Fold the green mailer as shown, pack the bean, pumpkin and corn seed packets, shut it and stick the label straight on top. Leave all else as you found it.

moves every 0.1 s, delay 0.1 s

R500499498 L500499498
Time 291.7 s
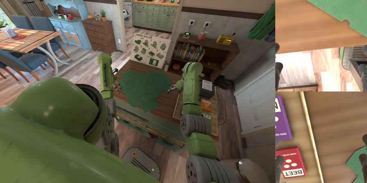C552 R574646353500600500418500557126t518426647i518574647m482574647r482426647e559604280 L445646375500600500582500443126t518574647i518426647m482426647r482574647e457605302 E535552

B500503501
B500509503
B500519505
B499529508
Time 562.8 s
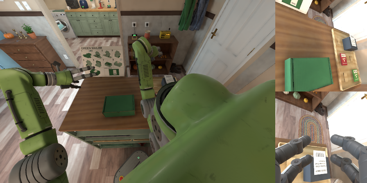C550 R531588406545556570580440496030t518477646i518523647m482523647r482477647e514607309 L423592350553556564578438491126t519594633i518406633m482406634r482594634e425590249 E455550

R522500490500504500500 L515499503500504500500 B502497518
R520499490500504500500 L513499502500503500500 B502497517
R518499490500503500500 L512499502501503500500 B502497515
R516498491500503499500 L511499502501503500500 B502497514
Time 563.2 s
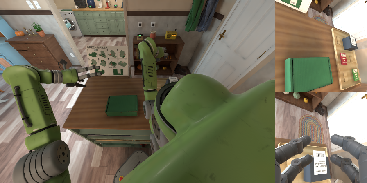C550 R540588403549556567580440492030t518477646i518523647m482523647r482477647e517608307 L430592352556557561577438487126t519594633i518406633m482406634r482594634e427589251 E455550

R515499492500503499500 L512499502500503500500 B502497513
R514499492 L510499501 B502498512
R512499493500502500500 L509499501500502500500 B502498510
R511499493500502500500 L508499500 B501498509
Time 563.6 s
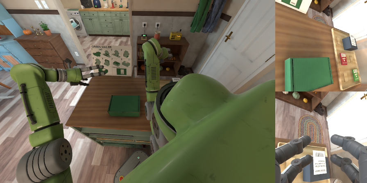C550 R546588400551556565579440489030t518477646i518523647m482523647r482477647e519609306 L434592353558556559577438484126t519594633i518406633m482406634r482594634e428589253 E455550

R509498493500502500500 L507499499500502500500 B501498509
R509499494500502500500 L506499499 B501499507
R507499495 L505499500 B501499506
R505499496 L503500500500501500500 B501499504
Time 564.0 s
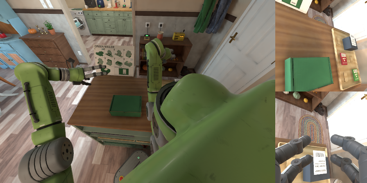C550 R550588398553556564579440487030t518477646i518523647m482523647r482477647e520609305 L437592354560557557576438482126t519594633i518406633m482406634r482594634e429588254 E455550

R503499497 L502499499 B501499504
R502499497500501500500 L502499498
R501499498
hold
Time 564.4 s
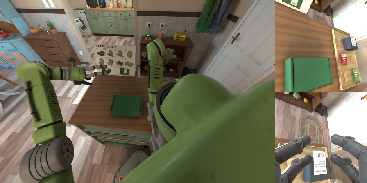C550 R552588397554556563579440486030t518477646i518523647m482523647r482477647e521609305 L438592354560557557576438481126t519594633i518406633m482406634r482594634e429588254 E455550

hold
hold
hold
R500500499 L500500498
R500504498e500505501 L500504498e500505501
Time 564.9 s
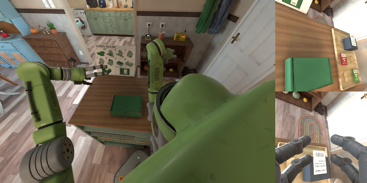C550 R552588397554556563579440486030t518477646i518523647m482523647r482477647e521609305 L438592354560557557576438481126t519594633i518406633m482406634r482594634e429588254 E455550

R500511498e500513501 L500512498e499512501
R500519498e500520500 L500520498e499520501
R500525499e500524499 L500525499e500524500
R500527498e500526498 L500527499e500525500
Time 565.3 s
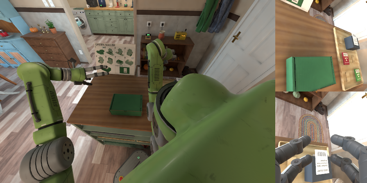C550 R552588397554556563579440486030t518477646i518523647m482523647r482477647e521608305 L438592354560557557576438481126t519594633i518406633m482406634r482594634e429587254 E455550

R500525498e500525499 L500525498e500525500
R500523498e500524500 L500523498e500524501
R500522498e500523501 L500522498e499523501
R500523498e500524501 L500523498e500523501
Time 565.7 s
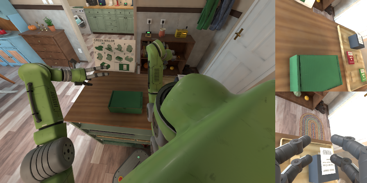C550 R552589397554556563579440486030t518477646i518523647m482523647r482477647e521609304 L438593354560557557576438481126t519594633i518406633m482406634r482594634e430588254 E455550

R500523499e500524501 L500523498e500523501
R500522499e500523501 L500522498e499523501
R500517498e500520503 L500517499e499520502
R500509498e500513504 L500509498e499513502
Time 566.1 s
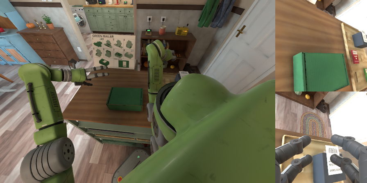C550 R552589397554556563579440486030t518477646i518523647m482523647r482477647e521609304 L438593354560557557576438482126t519594633i518406633m482406634r482594634e430588254 E455550

hold
L500499498
hold
hold
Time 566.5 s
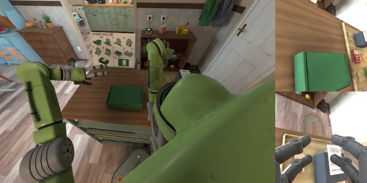C550 R552588397554556563579440486030t518477646i518523647m482523647r482477647e521609305 L438592354560557557576438481126t519594633i518406633m482406634r482594634e429588254 E455550

hold
R516507508497508497500e500501516 Lt500493505i500506504m500506504r500495503
R533514518494517494500e502498530 Lt500487509i500512508m500512508r500490507
R541518524493521493500e503494536 Lt500487509i500512508m500512508r500489507
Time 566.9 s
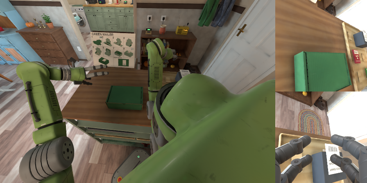C550 R556589400560556557576438482030t518477646i518523647m482523647r482477647e521609308 L438591354560556557576438481126t519590636i518408635m482409635r482592635e429588255 E455550

R542518524493522493500e505490536 Lt500489507i500511508m500512508r500488508
R542518523494522492500 Lt500491505i500511507m500511507r500487507
R542517522494521492500 Lt500492503i500512505m500511505r500488505
R542518522493521492500 Lt500493502i500514503m500512503r500488503
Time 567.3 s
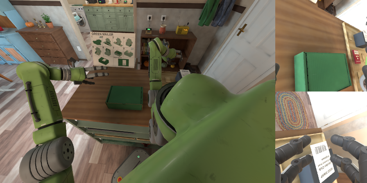C550 R574598409579554530561428468030t518477646i518523647m482523647r482477647e523605322 L438592354560557557576438482126t519576645i518422645m482423645r482577644e429588254 E455550

R541517522494521492500 Lt500495501i500512501m500511501r500490501
R537516521495518493500 Lt500496500i500512500m500512500r500488500
R533514518495515494500 Lt500496500i500512500m500511500r500488500
R527511514496513495500 Lt500493500i500512500m500511500r500488500
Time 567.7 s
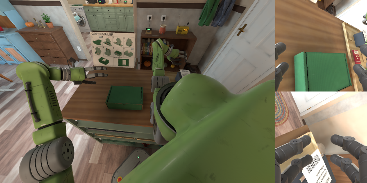C550 R590605417588547501544419460030t518477646i518523647m482523647r482477647e528594339 L438592354560557557576438482114t519569647i518438647m482438647r482562646e429588254 E455550

R517505507 Lt500490500i500512500m500511500r500487500
R506500501500502499500 Lt500490500i500512500m500511500r500487500
Lt500491500i500512500m500511500r500487500
Lt500491500i500512500m500511500r500487500
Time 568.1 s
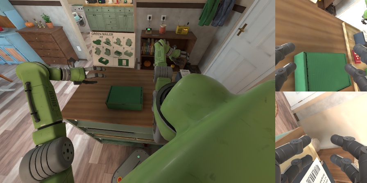C550 R596607420590544491537416459030t518477646i518523647m482523647r482477647e531585348 L438592354560557557576438482089t519557647i518453647m482451647r482547646e429588254 E455550

Lt500491500i500512500m500512500r500488500
Lt500490500i500512500m500512500r500488500
R499499497 Lt500490500i500512500m500512500r500488500
L500499498t500490500i500512500m500512500r500488500
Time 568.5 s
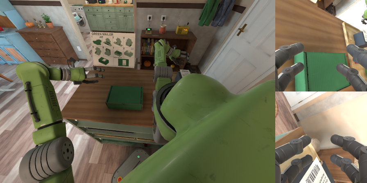C550 R596607420590544492537417459030t518477646i518523647m482523647r482477647e531585348 L438592354560557557576438481063t519546647i518467647m482465647r482533646e429588254 E455550

R499498497 Lt500489500i500505500m500511500r500495500
Lt500488500i500505500m500506500r500495500
Lt500488500m500504500
Lt500498500m500503500r500498500
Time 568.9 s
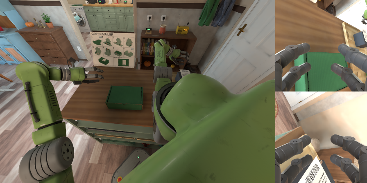C550 R596607420590544492537417459030t518477646i518523647m482523647r482477647e531585348 L438592354560557557576438481041t519532647i518475647m482476647r482524646e429588254 E455550

Lt500490497i500517495m500517495r500484495
Lt500496500i500501500m500500499r500499500
R499503497497499497500 Lt500492498i500508497m500508497r500492497
R498512495492498492500 Lt500499501i500492502m500492502r500508502
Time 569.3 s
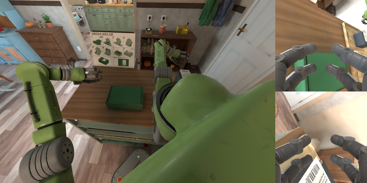C550 R596607420590543492537416459030t518477646i518523647m482523647r482477647e531585348 L438592354560557557576438481024t519523646i518484645m482484645r482517645e429588254 E455550

R497520493488496488500
R497522493487496487500
R498521492488496487500 Lr500503501
R498518488489497487500
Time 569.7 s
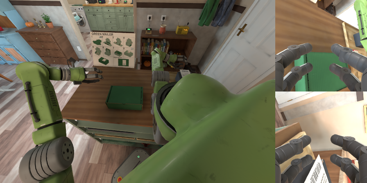C550 R595614418596527490524406475030t518477646i518523647m482523647r482477647e529592347 L438592354560557557576438482029t519523646i518478646m482478646r482523646e429588254 E455550

R498515483492498488500
R498509480496499491500
R498504482499500494500
hold
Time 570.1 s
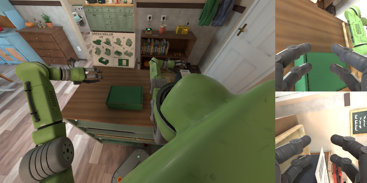C550 R594620412599512491511402485030t518477646i518523647m482523647r482477647e527602342 L438592354560557556576438481030t519523646i518477646m482478646r482523646e429588254 E455550

hold
hold
hold
Rt500504500i500494500m500495500r500505500
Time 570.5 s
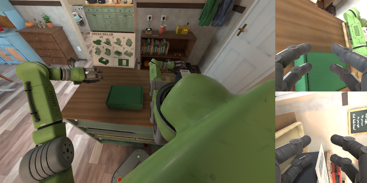C550 R594620411599511490509402485030t518477646i518523647m482523647r482477647e527604340 L438592354560557557576438481030t519523646i518477646m482478646r482523646e429588254 E455550

hold
Rt500504501i500494500m500495500r500505500
Rt500504501i500494500m500494500r500505500
R500499498t500505500i500494500m500495500r500505500
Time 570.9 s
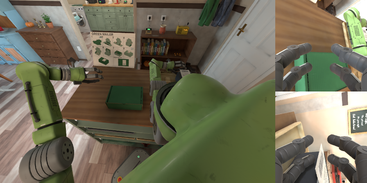C550 R594620411599511490509402485020t518481647i518517647m482518647r482482647e527604340 L438592354560557557576438481030t519523646i518477646m482478646r482523646e429588254 E455550

Rt500506500i500494500m500494500r500505500
Rt500506500i500494500m500494500r500505500
Rt500506500i500494500m500494500r500505500
Rt500506500i500494500m500494500r500506500
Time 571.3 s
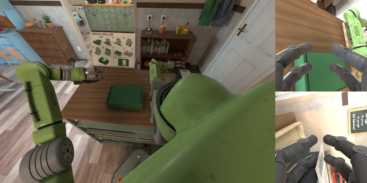C550 R594620411599511490509402485006t518488647i518511647m482511647r482487647e527604340 L438592354560557557576438481030t519523646i518477646m482478646r482523646e429588254 E455550

Rt500506500i500494500m500494500r500506500
R500499498t500505500r500506500
Rt500505498i500492497m500493497r500507497
Rt500508496i500487494m500488494r500511495
